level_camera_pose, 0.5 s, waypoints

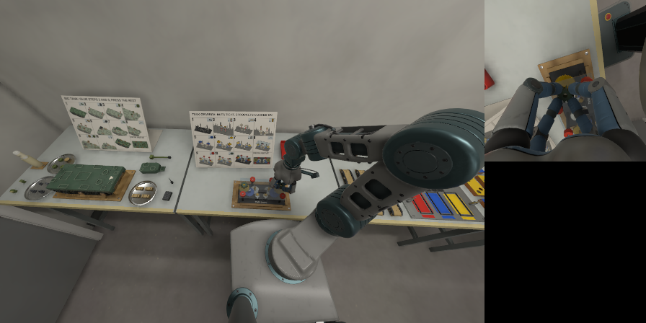R 176 646 334, -1 100 0, -90 -1 -43, 22, tips 0 -21 157, 21 0 157, 0 20 157, -21 0 157. Base. Camera 754, 0 82 58, 100 0 0
R544662333499600500410499457022t500500500i500500500m500500500r500500500 B500500500

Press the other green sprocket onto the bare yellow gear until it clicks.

R545663333484599506410488457007t500507497i489499495m500490495r510499496
